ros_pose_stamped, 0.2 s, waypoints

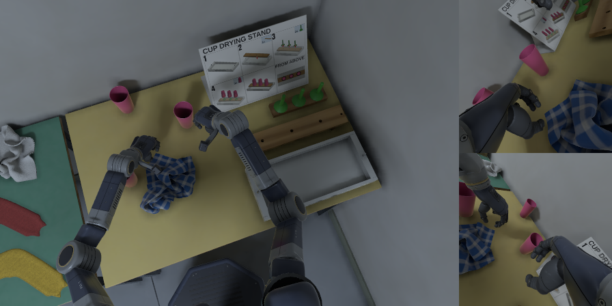R 658 -138 1003, 0 0 -100, 85 52 0, 34, tips 15 22 124, 24 71 125, 6 72 125, -10 40 67, -21 39 60. L 665 77 877, 1 -1 -100, -84 54 -1, 24, tips 15 -27 124, 24 -66 125, 7 -66 125, -10 -40 66, -22 -39 60. Base. Camera 187 -101 2173, 30 -8 -95, -25 -97 0
right_pose: {position: {x: 0.6581, y: -0.1384, z: 1.0029}, orientation: {x: -0.488, y: -0.873, z: -0.001, w: 0.001}}
right_gripper: {position: 0.0340}
right_thumb: {thumb_x: 0.0150, thumb_y: 0.0224, thumb_z: 0.1240}
right_index: {index_x: 0.0237, index_y: 0.0713, index_z: 0.1252}
right_middle: {middle_x: 0.0061, middle_y: 0.0716, middle_z: 0.1249}
right_ring: {ring_x: -0.0097, ring_y: 0.0402, ring_z: 0.0665}
right_little: {little_x: -0.0212, little_y: 0.0391, little_z: 0.0598}
left_pose: {position: {x: 0.6654, y: 0.0773, z: 0.8772}, orientation: {x: -0.479, y: 0.878, z: -0.005, w: 0.003}}
left_gripper: {position: 0.0241}
left_thumb: {thumb_x: 0.0149, thumb_y: -0.0272, thumb_z: 0.1242}
left_index: {index_x: 0.0236, index_y: -0.0663, index_z: 0.1251}
left_middle: {middle_x: 0.0068, middle_y: -0.0664, middle_z: 0.1251}
left_ring: {ring_x: -0.0097, ring_y: -0.0402, ring_z: 0.0663}
left_little: {little_x: -0.0217, little_y: -0.0394, little_z: 0.0600}
base: {forward: 0.0000, left: 0.0000, turn_left: 0.000}

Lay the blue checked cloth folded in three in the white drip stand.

right_pose: {position: {x: 0.6577, y: -0.1384, z: 1.0028}, orientation: {x: -0.488, y: -0.873, z: -0.001, w: 0.000}}
right_gripper: {position: 0.0343}
right_thumb: {thumb_x: 0.0151, thumb_y: 0.0221, thumb_z: 0.1241}
right_index: {index_x: 0.0237, index_y: 0.0714, index_z: 0.1250}
right_middle: {middle_x: 0.0060, middle_y: 0.0718, middle_z: 0.1249}
right_ring: {ring_x: -0.0097, ring_y: 0.0402, ring_z: 0.0666}
right_little: {little_x: -0.0206, little_y: 0.0386, little_z: 0.0594}
left_pose: {position: {x: 0.6649, y: 0.0769, z: 0.8367}, orientation: {x: -0.479, y: 0.878, z: -0.007, w: 0.005}}
left_gripper: {position: 0.0242}
left_thumb: {thumb_x: 0.0151, thumb_y: -0.0277, thumb_z: 0.1243}
left_index: {index_x: 0.0236, index_y: -0.0658, index_z: 0.1255}
left_middle: {middle_x: 0.0068, middle_y: -0.0666, middle_z: 0.1252}
left_ring: {ring_x: -0.0097, ring_y: -0.0402, ring_z: 0.0664}
left_little: {little_x: -0.0215, little_y: -0.0395, little_z: 0.0601}
base: {forward: 0.0000, left: 0.0001, turn_left: 0.000}
